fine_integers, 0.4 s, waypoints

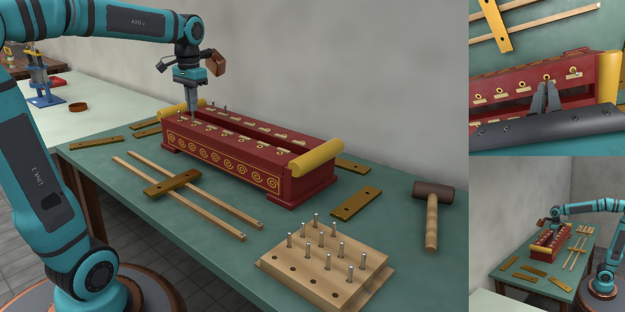R 495 104 932, 0 0 -100, -6 100 0, 7. Camera -94 -809 1280, 57 70 -43, 76 -65 -3
49459,10396,93228,964,-31391,-25,658

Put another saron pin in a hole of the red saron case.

49407,10315,91425,964,-31392,-27,0
